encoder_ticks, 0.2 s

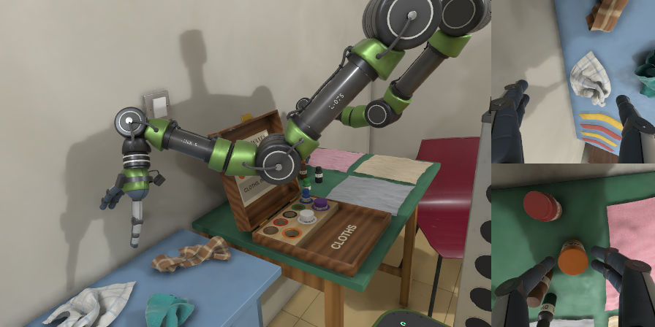R joints 2 31 63 40 -99 85, 644 -170 826, 0 0 -100, 12 -99 0, 53, tips 0 -36 146, 12 34 147, -12 34 147. L joints 41 37 77 -30 -115 -47, 532 686 973, 33 34 -88, -94 6 -33, 126, tips 0 75 145, 12 -74 147, -12 -74 147. Torso joints 625. Base. Camera -220 948 1357, 69 -63 -34, -70 -71 -10
2072,2401,2764,2502,925,3020,53,0,-36,146,12,34,147,-12,34,147,2515,2468,2925,1705,743,1518,126,0,75,145,12,-74,147,-12,-74,147,625,0,0,2048

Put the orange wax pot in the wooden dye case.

2072,2401,2763,2502,926,3019,52,0,-33,146,12,32,147,-12,32,147,2514,2468,2925,1705,743,1518,126,0,75,145,12,-74,147,-12,-74,147,625,0,0,2048
